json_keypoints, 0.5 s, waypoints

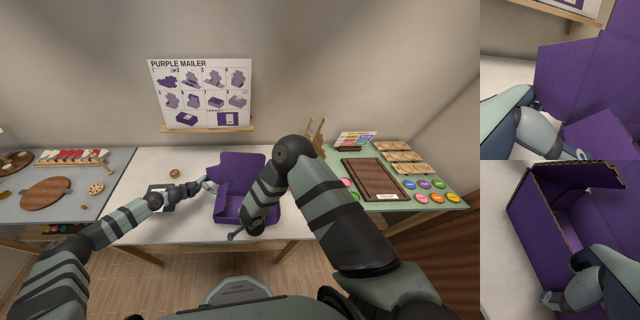R 393 -50 14, -7 0 -100, 99 14 -7, 16, tips 13 19 104, 17 47 104, 4 49 104, -10 45 102. L 542 49 95, -8 -87 -48, -99 1 15, 80, tips 14 7 103, 17 -82 105, 3 -90 105, -11 -90 102. Base. Camera 131 -6 726, 66 -8 -75, -11 -99 0
{"right": {"points": [401.3, -50.1, 133.5, 374.7, -53.0, 15.1, 410.6, -47.9, 12.5], "thumb": [12.5, 18.9, 104.3], "index": [17.2, 47.0, 103.7], "middle": [3.6, 48.6, 103.8], "ring": [-10.0, 45.2, 102.0]}, "left": {"points": [552.3, 153.4, 152.6, 492.7, 49.2, 102.5, 592.0, 48.0, 87.6], "thumb": [13.9, 7.0, 102.6], "index": [17.3, -82.1, 105.3], "middle": [3.3, -89.8, 105.3], "ring": [-10.5, -89.9, 102.0]}, "base": [0.0, 0.0, 0.000]}

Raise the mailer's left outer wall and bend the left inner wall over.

{"right": {"points": [398.1, -50.8, 122.9, 367.0, -54.6, 5.5, 404.8, -49.1, 1.6], "thumb": [12.3, 19.8, 104.2], "index": [17.9, 48.7, 104.5], "middle": [3.6, 50.8, 104.9], "ring": [-10.0, 45.1, 102.1]}, "left": {"points": [532.5, 147.6, 136.7, 498.5, 36.5, 79.1, 596.0, 46.6, 85.9], "thumb": [13.5, 5.8, 102.8], "index": [17.2, -78.7, 106.7], "middle": [3.3, -90.0, 105.1], "ring": [-10.6, -89.1, 101.9]}, "base": [-0.1, -0.1, -0.001]}
